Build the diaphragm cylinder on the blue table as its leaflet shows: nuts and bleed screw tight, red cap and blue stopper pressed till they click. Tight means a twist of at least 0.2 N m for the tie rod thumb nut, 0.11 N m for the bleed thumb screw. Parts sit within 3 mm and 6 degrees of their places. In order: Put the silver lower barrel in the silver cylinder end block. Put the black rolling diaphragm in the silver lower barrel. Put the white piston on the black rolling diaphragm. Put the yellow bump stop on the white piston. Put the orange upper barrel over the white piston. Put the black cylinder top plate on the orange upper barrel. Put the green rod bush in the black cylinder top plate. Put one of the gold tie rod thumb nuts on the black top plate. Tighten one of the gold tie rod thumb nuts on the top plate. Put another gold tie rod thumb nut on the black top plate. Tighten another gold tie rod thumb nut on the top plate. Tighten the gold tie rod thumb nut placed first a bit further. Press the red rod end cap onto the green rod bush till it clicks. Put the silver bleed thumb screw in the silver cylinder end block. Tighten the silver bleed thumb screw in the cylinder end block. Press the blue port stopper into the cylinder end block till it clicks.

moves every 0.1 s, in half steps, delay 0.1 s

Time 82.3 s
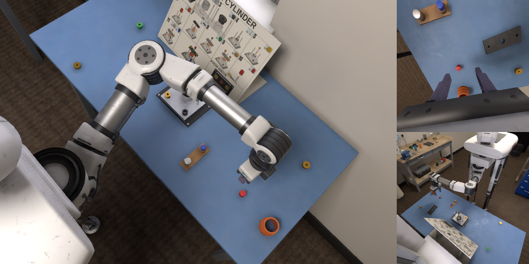C567 R558726309499600500575501566061e484669366

R556506399500496498503
R556508401
R556514403498498500500
R548540417498498500500
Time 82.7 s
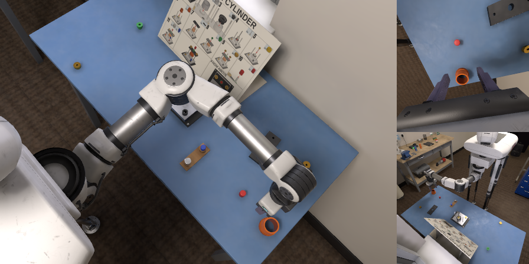C567 R570728289500600501574500568064e502669352

R537564437
R519566466500498498500
R506548488500498498503
R500528500
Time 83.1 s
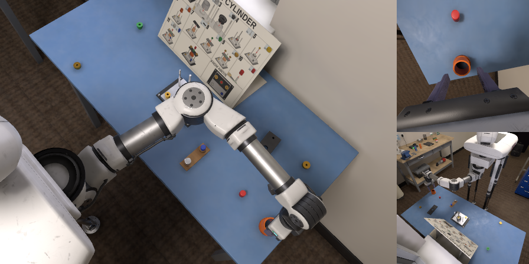C567 R576739278500600500573500569064e512674342

R500516502
hold
hold
R500500500
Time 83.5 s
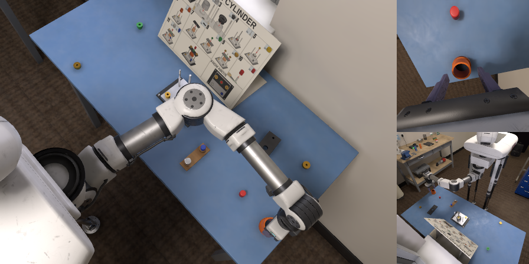C567 R576742278500600500573500569067e512676342

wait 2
R496516498500500500495
R494532498
R496540500
R498536500
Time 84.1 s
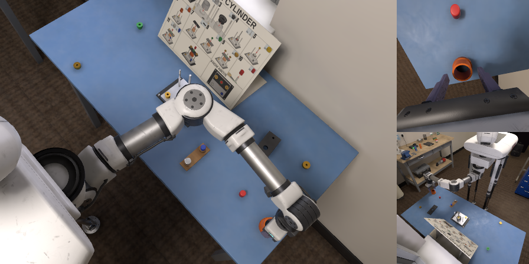C567 R575745277500600500573500569067e512678342

R500522500e502522502
Re500512502
R500500500
R500500500500500500479
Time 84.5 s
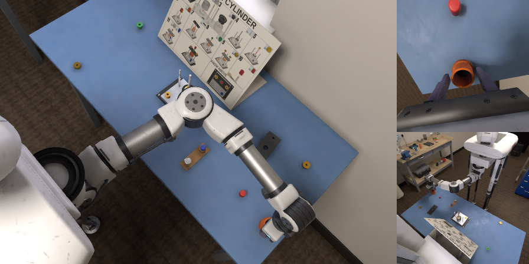C567 R575750277500600500573500569062e513681342

hold
hold
hold
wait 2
R494480510
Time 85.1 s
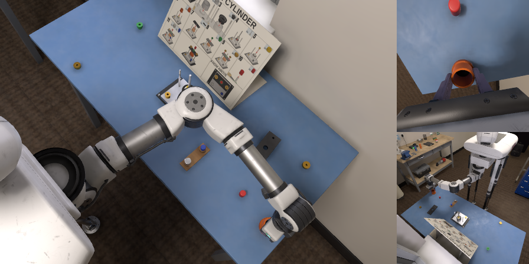C567 R575750277500600500573500569047e513681342

R487462524
R471452553
R456456577
R448458593
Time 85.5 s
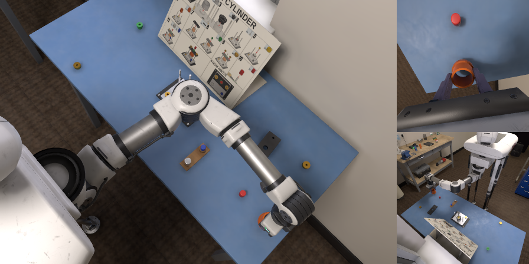C567 R572744282500600500573500569047e509678347

R446460595
R446462597
R446464597
R446464597
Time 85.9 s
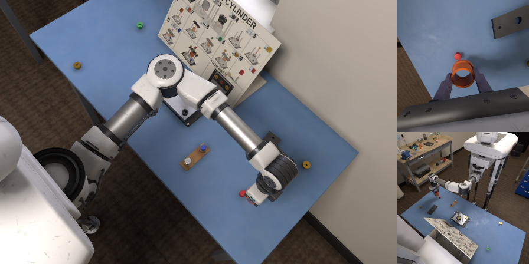C567 R561736302500600500573500569047e493673361

R446462595
R446462595502500500500
R446464595
R446464595
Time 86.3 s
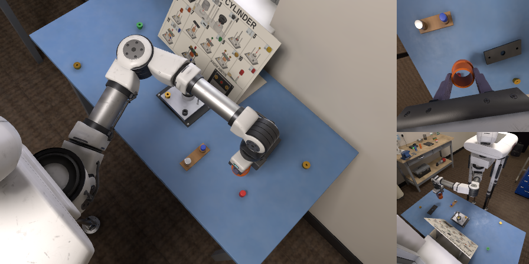C567 R550728322500600500573500569047e474669371

R446464597
R446462597
R446462595
R446462595
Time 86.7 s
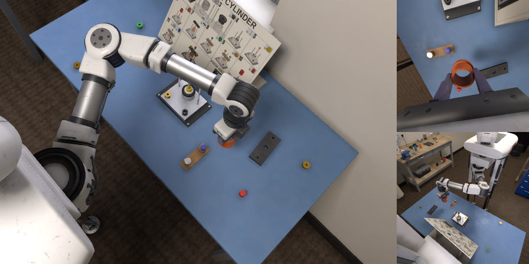C567 R539720341500600500573500569047e455667377

R446464595
R446464595
R446462595
R446462595
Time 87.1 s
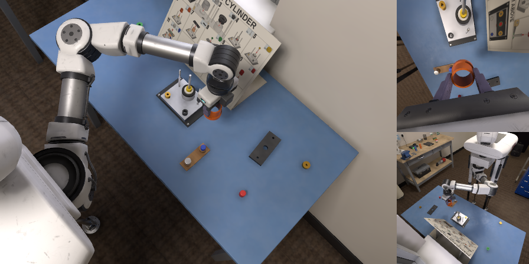C567 R528713361500600500573500569047e439666378

R446464595
R446466595
R450476591
R466522565
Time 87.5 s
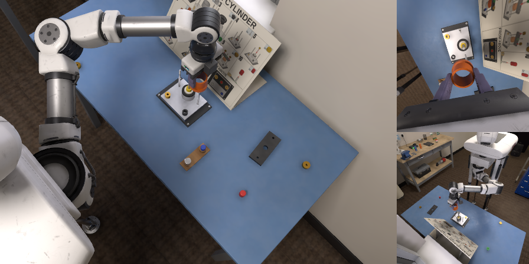C567 R517705381500600499573500569047e428665377

R483574532
R494606510
R500608502
R500584500
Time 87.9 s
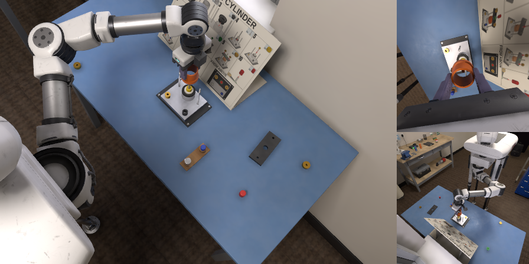C567 R512717390500600500573500569047e423672378

R500554500
R500528500
R500514498
R500506498
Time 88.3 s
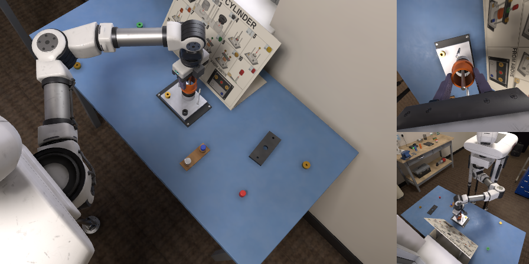C567 R511730390500600500573500569047e422678379

hold
hold
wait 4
R500510502
R502520502
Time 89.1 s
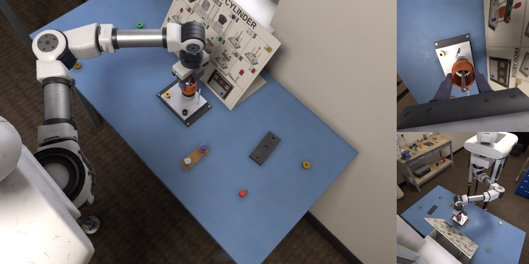C567 R511731390500600500573500569047e421679379

R502522500
R500518500
R498514500
R500512500
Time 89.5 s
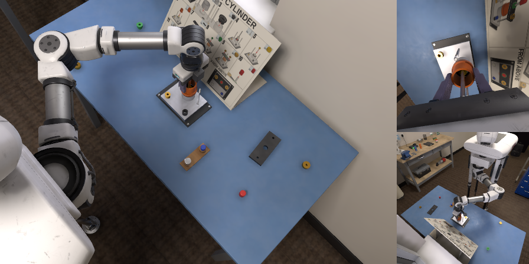C567 R512735390500600500573500569047e422680379

R500508500
hold
R500502500
hold
R500502500500500500511
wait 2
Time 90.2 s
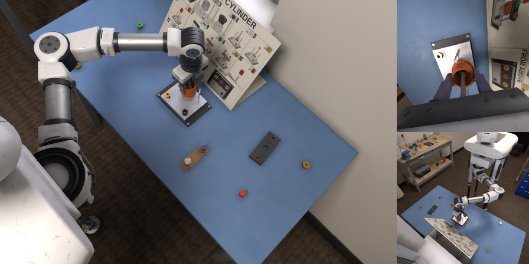C567 R512736390500600500573500569047e421681379

hold
hold
hold
R500478500e502496500
